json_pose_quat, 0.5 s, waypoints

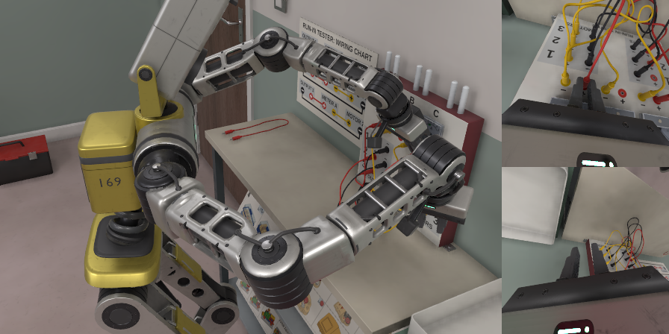R 522 -300 234, 28 37 -88, -79 61 0, 23. L 619 -18 221, 55 16 -82, -29 96 0, 10. Base. Camera 111 -972 798, 10 85 -52, 99 -13 -1
{"right": {"position": [0.522, -0.300, 0.234], "rotation": [0.216, -0.430, 0.870, 0.107], "gripper": 0.023}, "left": {"position": [0.619, -0.018, 0.221], "rotation": [0.298, -0.139, 0.943, 0.042], "gripper": 0.010}, "base": [0.000, 0.000, 0.000]}

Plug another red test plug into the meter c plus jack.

{"right": {"position": [0.524, -0.300, 0.233], "rotation": [0.215, -0.430, 0.870, 0.108]}, "left": {"position": [0.619, -0.017, 0.223], "rotation": [0.301, -0.140, 0.942, 0.042], "gripper": 0.023}}
